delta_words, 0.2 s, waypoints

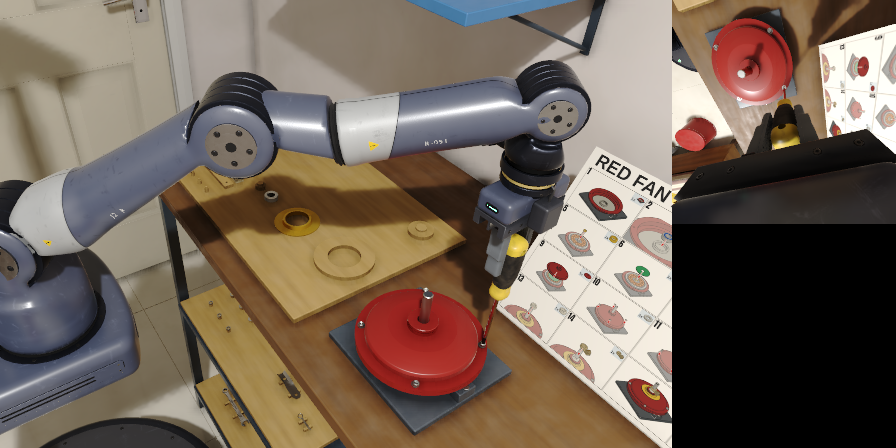R 235 500 571, 0 100 1, 80 0 60, 31. Base. Camera 715, 2 62 79, 100 -3 0

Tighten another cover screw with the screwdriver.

R right 1 down 3 away 1 cw 30 close 10 B500500500
